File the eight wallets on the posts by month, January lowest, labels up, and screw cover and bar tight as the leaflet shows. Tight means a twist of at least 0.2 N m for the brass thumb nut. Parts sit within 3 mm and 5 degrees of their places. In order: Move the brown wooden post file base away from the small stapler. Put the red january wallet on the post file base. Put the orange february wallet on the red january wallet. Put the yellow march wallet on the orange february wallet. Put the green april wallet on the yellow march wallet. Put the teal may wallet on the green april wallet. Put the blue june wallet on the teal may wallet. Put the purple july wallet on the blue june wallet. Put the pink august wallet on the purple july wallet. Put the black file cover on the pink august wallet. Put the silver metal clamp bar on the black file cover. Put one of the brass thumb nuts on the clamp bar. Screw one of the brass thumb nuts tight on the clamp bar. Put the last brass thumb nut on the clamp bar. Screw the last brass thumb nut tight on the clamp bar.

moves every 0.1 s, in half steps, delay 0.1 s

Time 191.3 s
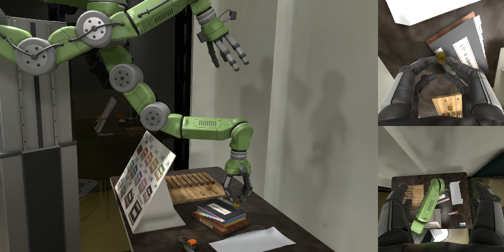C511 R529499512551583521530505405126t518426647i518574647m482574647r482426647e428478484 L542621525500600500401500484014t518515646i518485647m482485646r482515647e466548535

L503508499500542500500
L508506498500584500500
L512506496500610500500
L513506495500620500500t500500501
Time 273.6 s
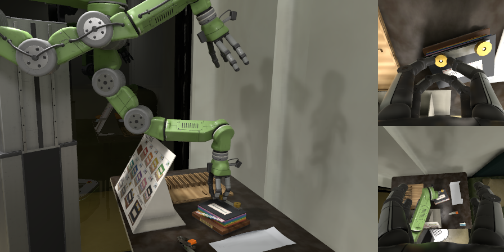C511 R530499512551583521530505405126t518426647i518574647m482574647r482426647e428478484 L527624535499600500530500405020t519518646i518482647m482495642r482506642e450552539

Li504538478
Lt499480491i503530485m500517490r500483491
Lt500493497i501511496m500506497r500494497
Lt500501500i500499500m500499500r500501500
Lt500501500i500499500m500499500
Lt500501500i500499500m500499500r500501500
Lt500502500i500499500m500498500r500502500
Lt500505500i500495500m500492501r500508501
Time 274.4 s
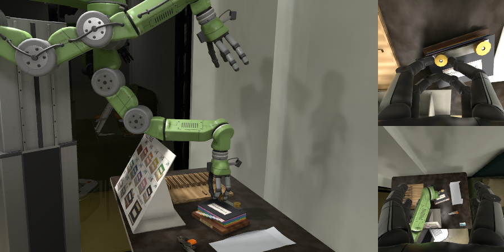C511 R529499512551583521530505405126t518426647i518574647m482574647r482426647e428478484 L527624535500600500529500404025t519520647i518479647m482493642r482507642e450552539

Lt499506500i500494500m500488503r500512503
Lt499503500i500496500m500487504r500512504
Li500499500m500490503r500510503
hold
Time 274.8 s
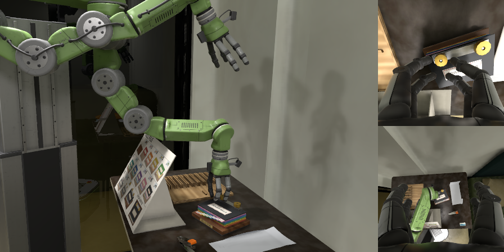C511 R529499512551583521530505405126t518426647i518574647m482574647r482426647e428478484 L527624535500600500529500404035t518525647i518474647m482481646r482519645e450552539

Lm500497501r500504501
hold
Lm500499500
Lm500499500
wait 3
L497500501
hold
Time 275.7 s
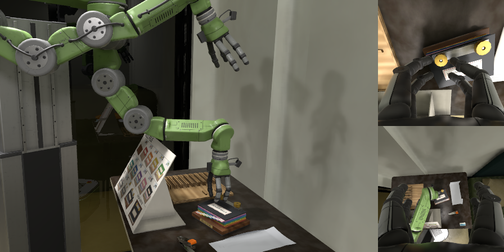C511 R529499512551583521530505405126t518426647i518574647m482574647r482426647e428478484 L527624535500600500529500404034t518525647i518475647m482476647r482524647e450552539

hold
hold
L499498497500478500500t500499500i500502500m500501500r500499500
L502498494500458500500t500497500i500504500m500503500r500497500
L501498496501468498500t500495500i500506500m500505500r500495500
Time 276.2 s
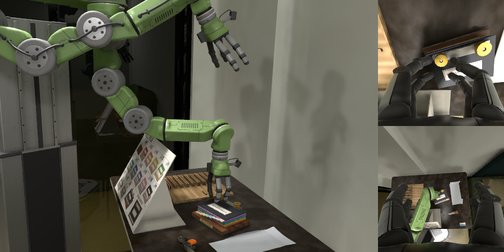C511 R529499512551583521530505405126t518426647i518574647m482574647r482426647e428478484 L527624535499600500535500406034t518524647i518475647m482476647r482524647e450552539

Lt500495500i500506500m500505500r500495500
L497498501500498500500t500495500i500506500m500505500r500495500
Lt500494498i500509497m500508497r500492497
Lt500488496i500517493m500516494r500484494
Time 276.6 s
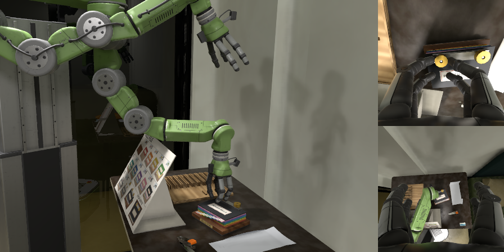C511 R529499512551583521530505405126t518426647i518574647m482574647r482426647e428478484 L527624535500600500548500412023t518519647i518481647m482481647r482519647e451552539

Lt500482492i500525488m500522489r500478489
Lt500475487i500535480m500528484r500472484
L498496499500504500500t500474487i500536480m500522487
L496496502500518500500t500473487i500538479m500523487r500477487
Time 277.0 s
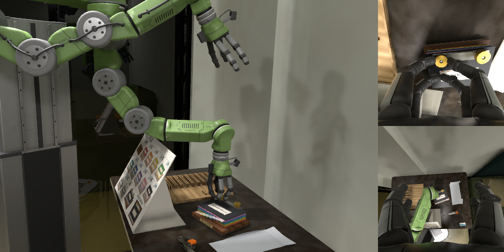C511 R529499512551583521530505405126t518426647i518574647m482574647r482426647e428478484 L527625535500600500548500412019t518518646i518483646m482495641r482505641e451552539

L495496504501530498500
L496496502501522498500
L497496501500510500500
hold
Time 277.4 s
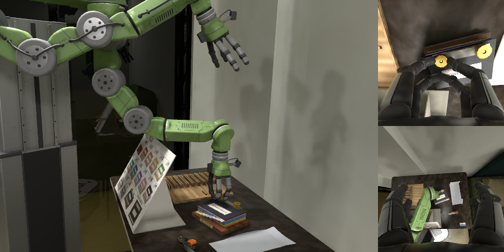C511 R529499512551583521530505405126t518426647i518574647m482574647r482426647e428478484 L527625535500600500535500406019t519517646i518482646m482495642r482505642e450552539

hold
L497496501501506498500
L496496502501512498500
hold
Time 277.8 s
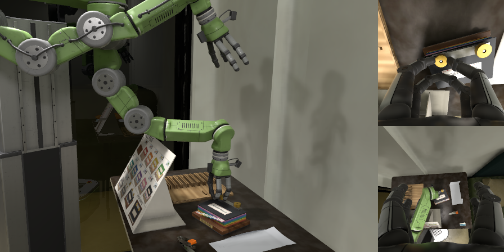C511 R529499512551583521530505405126t518426647i518574647m482574647r482426647e428478484 L527625535499600500533500405019t519517646i518482646m482495642r482505642e450552539

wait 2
Lt499486495i500521492m500512494r500488494
Lt500499500i500501500m500501500r500499500
Lt500501500i500499500m500499500r500501500
Lt500501500i500499500m500499500r500501500
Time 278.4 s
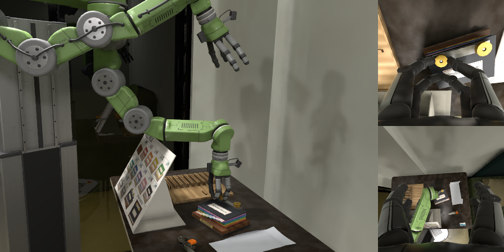C511 R529499512551583521530505405126t518426647i518574647m482574647r482426647e428478484 L527624535500600501530501404021t520518647i518482647m482494642r482506642e450552539

Lt500501499i500499499m500499499r500501499
Lt500502499i500498499m500498499r500502499
Lt499506499i500494499m500489502r500511502
Lt499506500i500495500m500487503r500513503
Lt499503501i500497501m500487504r500513504
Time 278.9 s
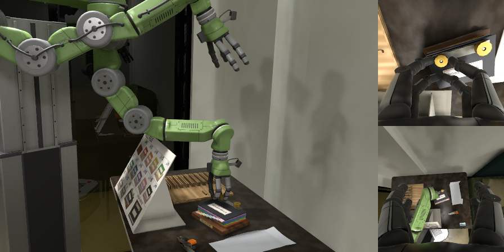C511 R529499512551583521530505405126t518426647i518574647m482574647r482426647e428478484 L527624535500600501529501404028t520522646i518478646m482490642r482510642e450552539

Lt500500501r500508503
Li500501500m500495501
Lt500499500m500497501r500503501
hold
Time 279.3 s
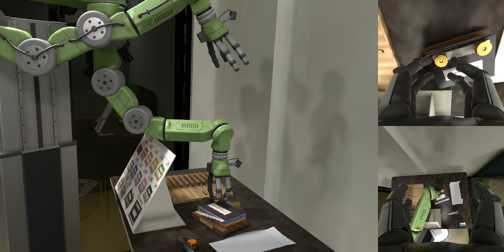C511 R529499512551583521530505405126t518426647i518574647m482574647r482426647e428478484 L527624535500600501529501404034t519525647i518475647m482477646r482523646e450552539

hold
L498490499
L498480499
L497466501498500499500
L497452501498500496500t500503500i500497500m500497500r500503500
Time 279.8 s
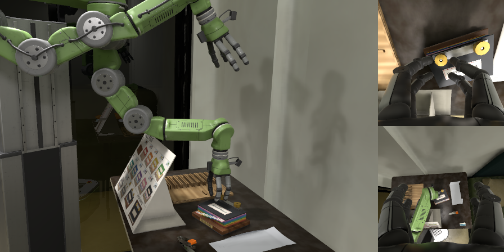C511 R529499512551583521530505405126t518426647i518574647m482574647r482426647e428478484 L527623535500600501529501404033t519525647i518476647m482476647r482524647e450551539

L494434501500500490500t500508500i500492500m500492500r500509500
L496420499500500483500t500511500i500489500m500489500r500511500e468504500
L496414499500500476500e457506502
L497416501499500470500e454506503
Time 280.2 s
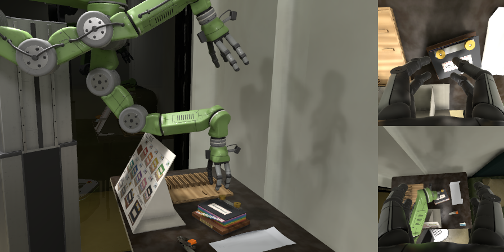C511 R530499512551583521530505405126t518426647i518574647m482574647r482426647e428478484 L527609535508600500529497404046t519532647i518469647m482469647r482531647e445551539

L499426502499500470500
L500442500498500474500
L501460498498500482500
L500474500499500487500
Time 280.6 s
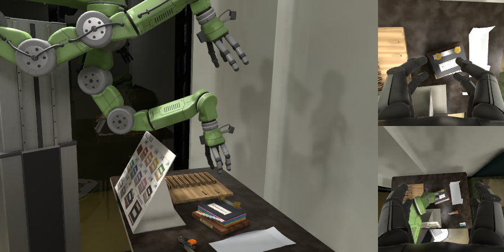C511 R529499512551583521530505405126t518426647i518574647m482574647r482426647e428478484 L528594535529596499527490404055t519536647i518465647m482465647r482535647e435552539

hold
hold
hold
hold
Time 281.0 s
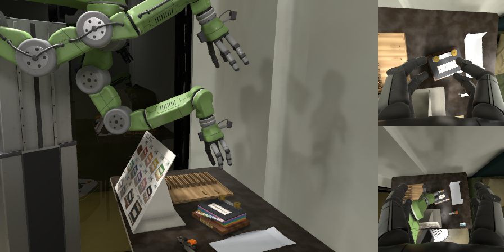C511 R529499512551583521530505405126t518426647i518574647m482574647r482426647e428478484 L528591535534594498527488404055t519536647i518465647m482465647r482535647e433553540

hold
hold
hold
hold
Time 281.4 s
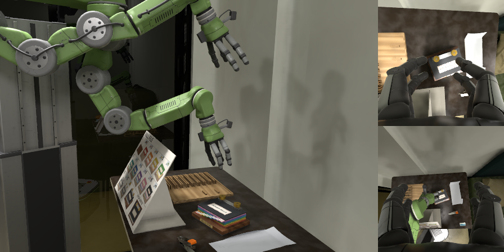C511 R529499512551583521530505405126t518426647i518574647m482574647r482426647e428478484 L528591535534594498527488404055t519536647i518465647m482465647r482535647e433553540

hold
hold
hold
hold
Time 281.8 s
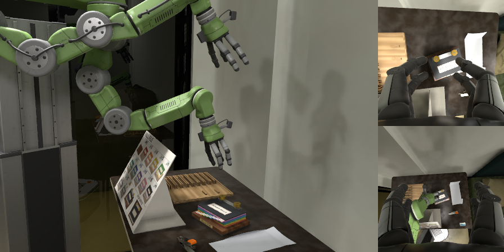C511 R529499512551583521530505405126t518426647i518574647m482574647r482426647e428478484 L528591535534594498527488404055t519536647i518465647m482465647r482535647e433553540

done
